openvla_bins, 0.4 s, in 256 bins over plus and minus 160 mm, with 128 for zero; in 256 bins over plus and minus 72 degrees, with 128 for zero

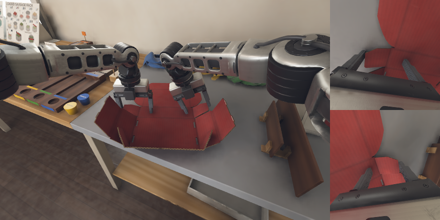R 118 -13 546, 45 69 57, 89 -31 -33, 75. L -111 -2 568, 2 75 66, 100 2 -5, 104. Base. Head 2 41. Camera 383, 0 -76 -65

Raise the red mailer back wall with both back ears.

129 125 125 128 129 127 224 128 128 128 128 128 128 242 128 128 128 128 128
